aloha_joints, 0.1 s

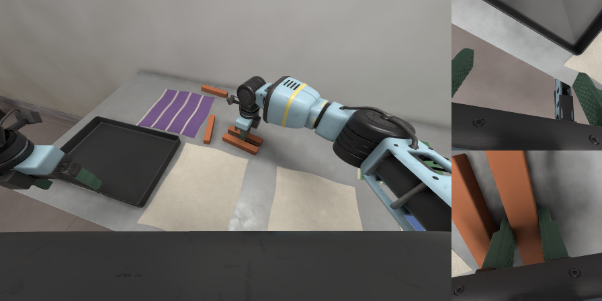R joints 101 11 -86 60 77 -83 -11, 604 -80 813, -1 0 -100, 86 -50 -1, 25. L joints 16 107 8 137 100 -76 48, 329 365 965, 0 0 -100, 0 -100 0, 110. Torso joints 416. Base. Head 0 55. Camera 181 0 1312, 57 0 -82, 0 -100 0
[0.271, 1.872, 0.132, 2.384, 1.745, -1.321, 0.837, 1.00, 1.755, 0.201, -1.502, 1.041, 1.345, -1.457, -0.199, 0.23, 0.416, 0.000, 0.000, 0.000, -0.001, 0.960]

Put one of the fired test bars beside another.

[0.271, 1.872, 0.131, 2.384, 1.745, -1.321, 0.837, 1.00, 1.755, 0.200, -1.502, 1.041, 1.345, -1.457, -0.199, 0.37, 0.416, 0.000, 0.000, 0.000, 0.000, 0.959]
